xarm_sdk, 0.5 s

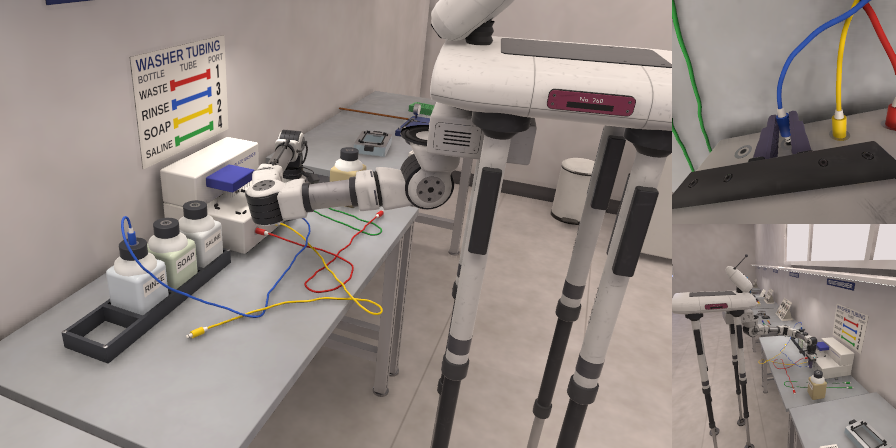R 648 -287 59, 0 0 -100, 15 99 0, 16. Base. Camera 157 1217 823, 20 -87 -45, -97 -25 4
arm.set_servo_cartesian([648.1, -287.4, 59.4, 179.9, -0.2, 171.2])
arm.set_gripper_position(121)
base.move(0.0, 0.0, 0.0)

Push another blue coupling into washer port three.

arm.set_servo_cartesian([668.7, -290.4, 59.4, 180.0, -0.1, 171.2])
arm.set_gripper_position(0)
base.move(-0.1, 0.0, 0.0)
